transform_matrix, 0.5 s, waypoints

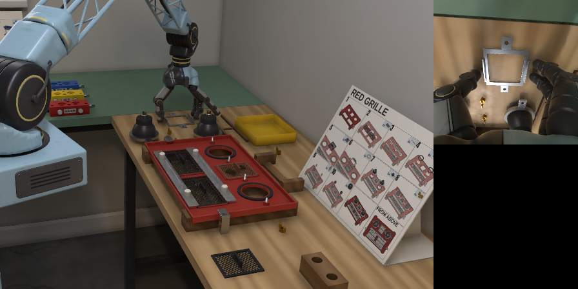R 777 396 -9, 0 0 -100, 95 -30 0, 104, tips 0 -65 176, 30 62 178, 0 62 178, -30 124 158. Camera -332 -1118 728, 59 70 -41, 78 -62 6
matrix: 0.300 0.954 0.004 0.777 0.954 -0.300 -0.002 0.396 -0.001 0.004 -1.000 -0.009; gripper: 0.104; thumb: 0.000 -0.065 0.176; index: 0.030 0.062 0.178; middle: 0.000 0.062 0.178; ring: -0.030 0.124 0.158

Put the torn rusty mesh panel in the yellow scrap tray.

matrix: 0.300 0.954 0.006 0.777 0.954 -0.300 -0.001 0.396 0.001 0.006 -1.000 0.024; gripper: 0.105; thumb: 0.000 -0.066 0.176; index: 0.030 0.063 0.178
